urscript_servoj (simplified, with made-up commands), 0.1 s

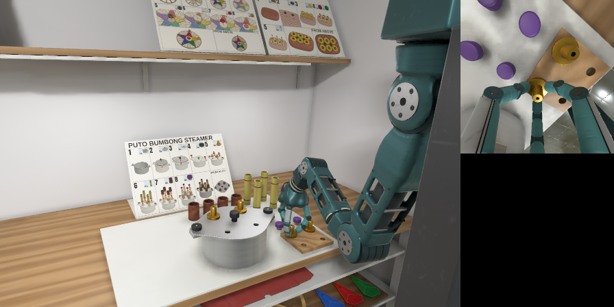R joints -11 12 105 11 -78 164, 491 101 47, 0 0 -100, -88 -48 0, 30, tips 0 -23 153, 20 12 153, -20 12 153. Torso joints 704. Base. Camera -419 351 573, 96 -4 -28, -4 -100 2
servoj([-0.1904, 0.2102, 1.8242, 0.1992, -1.3641, 2.8617])
rq_move(204)
set_thumb([0.000, -0.023, 0.153])
set_index([0.020, 0.012, 0.153])
set_middle([-0.020, 0.012, 0.153])
set_torso([0.704])
set_base([0.000, 0.000, 0.0000])

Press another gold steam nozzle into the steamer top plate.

servoj([-0.1900, 0.2055, 1.8165, 0.2001, -1.3494, 2.8581])
set_index([0.020, 0.011, 0.153])
set_middle([-0.020, 0.011, 0.152])
set_base([0.000, 0.000, -0.0002])
